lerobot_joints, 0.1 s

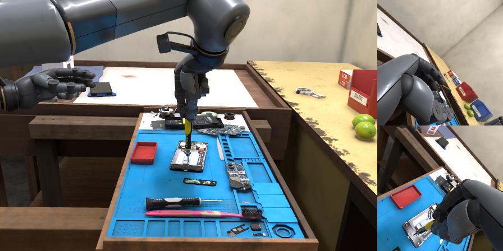R joints 74 32 -38 44 93 -84 -64, 722 -149 130, 3 1 -100, 12 99 2, 4, tips 17 35 123, 24 57 125, 6 54 124, -14 43 56. L joints 121 15 -127 114 -145 100 60, 549 23 159, 89 -45 -2, -45 -89 -5, 43, tips 17 -17 124, 26 -76 125, 6 -76 125, -13 -40 67. Torso joints 496. Camera 451 -746 353, 39 85 -36, 91 -40 3
{"right_j1.pos": 73.9, "right_j2.pos": 32.2, "right_j3.pos": -38.0, "right_j4.pos": 43.6, "right_j5.pos": 93.3, "right_j6.pos": -84.1, "right_j7.pos": -63.7, "right_grip.pos": 4, "right_thumb_x.pos": 17.0, "right_thumb_y.pos": 35.0, "right_thumb_z.pos": 123.1, "right_index_x.pos": 24.4, "right_index_y.pos": 56.8, "right_index_z.pos": 124.7, "right_middle_x.pos": 5.6, "right_middle_y.pos": 53.7, "right_middle_z.pos": 124.5, "right_ring_x.pos": -13.6, "right_ring_y.pos": 43.4, "right_ring_z.pos": 56.0, "left_j1.pos": 121.3, "left_j2.pos": 14.6, "left_j3.pos": -126.9, "left_j4.pos": 114.0, "left_j5.pos": -145.2, "left_j6.pos": 100.3, "left_j7.pos": 59.8, "left_grip.pos": 45, "left_thumb_x.pos": 16.7, "left_thumb_y.pos": -16.9, "left_thumb_z.pos": 123.5, "left_index_x.pos": 26.2, "left_index_y.pos": -76.4, "left_index_z.pos": 125.0, "left_middle_x.pos": 5.6, "left_middle_y.pos": -76.2, "left_middle_z.pos": 124.8, "left_ring_x.pos": -13.1, "left_ring_y.pos": -40.3, "left_ring_z.pos": 66.7, "t1.pos": 496.0}

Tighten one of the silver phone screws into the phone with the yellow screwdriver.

{"right_j1.pos": 74.0, "right_j2.pos": 32.4, "right_j3.pos": -37.9, "right_j4.pos": 43.9, "right_j5.pos": 93.3, "right_j6.pos": -84.4, "right_j7.pos": -63.3, "right_grip.pos": 0, "right_thumb_x.pos": 18.1, "right_thumb_y.pos": 44.7, "right_thumb_z.pos": 120.0, "right_index_x.pos": 24.3, "right_index_y.pos": 51.6, "right_index_z.pos": 122.9, "right_middle_x.pos": 5.6, "right_middle_y.pos": 48.8, "right_middle_z.pos": 122.2, "right_ring_x.pos": -13.4, "right_ring_y.pos": 43.5, "right_ring_z.pos": 56.0, "left_j1.pos": 121.3, "left_j2.pos": 14.6, "left_j3.pos": -126.9, "left_j4.pos": 114.0, "left_j5.pos": -145.2, "left_j6.pos": 100.3, "left_j7.pos": 59.8, "left_grip.pos": 45, "left_thumb_x.pos": 16.8, "left_thumb_y.pos": -17.0, "left_thumb_z.pos": 123.6, "left_index_x.pos": 26.1, "left_index_y.pos": -76.5, "left_index_z.pos": 124.9, "left_middle_x.pos": 5.6, "left_middle_y.pos": -76.4, "left_middle_z.pos": 124.8, "left_ring_x.pos": -13.2, "left_ring_y.pos": -40.4, "left_ring_z.pos": 66.3, "t1.pos": 496.0}
